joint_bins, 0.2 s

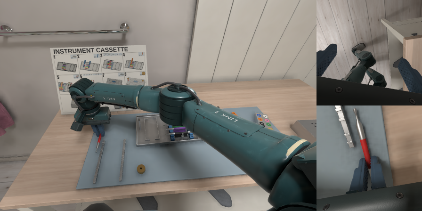R joints 77 -8 -86 45 -103 85 -112, 545 55 842, 0 0 -100, 27 96 0, 8. L joints 114 101 -102 127 -87 102 -101, 287 423 982, 0 1 -100, 79 -62 0, 110. Torso joints 373. Base. Camera 109 -30 1310, 71 -27 -65, -35 -94 0

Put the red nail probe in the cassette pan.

135 136 132 142 131 137 145 0 128 128 128 128 128 128 128 255 128 128 128 128
